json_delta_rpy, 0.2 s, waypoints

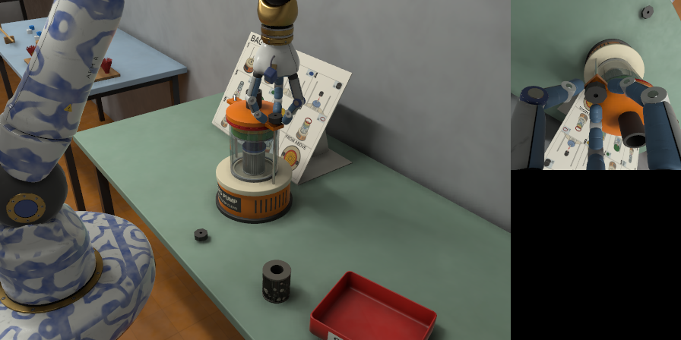R 531 101 254, 1 0 -100, -39 92 -1, 36, tips 0 -26 146, 22 13 147, -22 13 147. Base. Camera 85 -644 665, 40 75 -53, 88 -47 0

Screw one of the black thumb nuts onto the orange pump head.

{"arm": {"position": {"x": 0.3, "y": -0.1, "z": -0.1}, "rotation": {"roll": 0.0, "pitch": 0.0, "yaw": 30.5}, "thumb": {"thumb_x": 0.0, "thumb_y": 0.4, "thumb_z": 0.0}, "index": {"index_x": -0.1, "index_y": 0.7, "index_z": 0.0}, "middle": {"middle_x": -0.7, "middle_y": -0.5, "middle_z": 0.1}}, "base": {"forward": 0.1, "left": 0.1, "turn_left": 0.0}}
